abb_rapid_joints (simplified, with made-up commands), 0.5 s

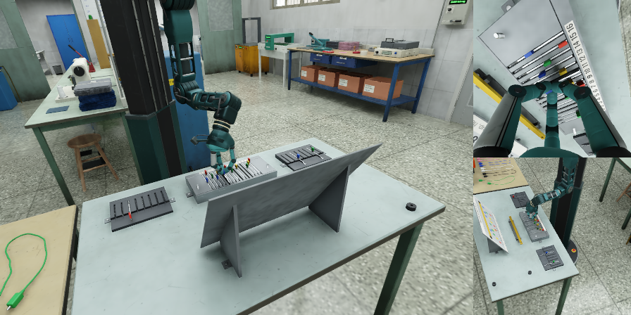R joints 30 -11 108 -39 -88 -103, 261 -184 886, 0 0 -100, 31 95 0, 1, tips 0 -10 152, 6 3 152, -8 5 152. Torso joints 828. Base. Camera 568 -937 1375, -28 83 -48, 96 28 -6
MoveAbsJ [29.8,-10.9,107.7,-39.1,-87.7,-103.2], v10, fine, tool0;
g_MoveTo 0.7;
Set_thumb [0.0,-10.1,151.5];
Set_index [5.7,3.3,151.6];
Set_middle [-8.0,4.6,151.9];
Set_torso [828.0];
Set_base [0.0,0.0,0.0];

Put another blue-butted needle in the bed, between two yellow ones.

MoveAbsJ [28.6,-12.4,107.0,-40.1,-85.6,-99.3], v20, fine, tool0;
g_MoveTo 0.0;
Set_thumb [-1.0,-2.2,147.5];
Set_index [2.7,0.3,149.7];
Set_middle [0.0,-4.4,145.9];
Set_base [0.1,0.0,0.0];
